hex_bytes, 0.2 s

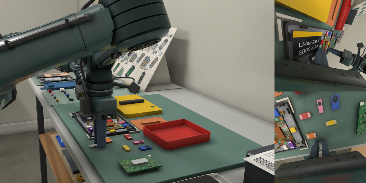R -87 315 729, -1 100 0, 42 1 -91, 11. L -110 305 910, 37 54 -76, 21 -84 -50, 0. Base. Camera 341, 0 25 97, 100 -2 0

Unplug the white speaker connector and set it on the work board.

8007FF8007F37F67FEC47800800800800800800FFF800800800
